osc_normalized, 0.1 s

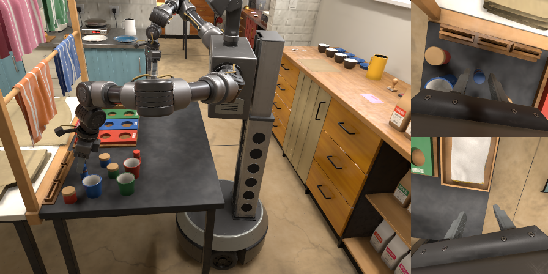R 441 -261 168, 10 1 -99, 49 -87 4, 61. L 576 460 66, 28 4 -96, 13 -99 0, 42. Base. Camera 171 1295 722, -3 -85 -52, -100 0 5

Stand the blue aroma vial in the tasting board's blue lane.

[0.000, 0.000, 0.000, 0.000, 0.000, 0.000, -0.11, 0.000, 0.000, -0.031, 0.000, 0.000, 0.000, 0.24, 0.000, 0.000, 0.000]
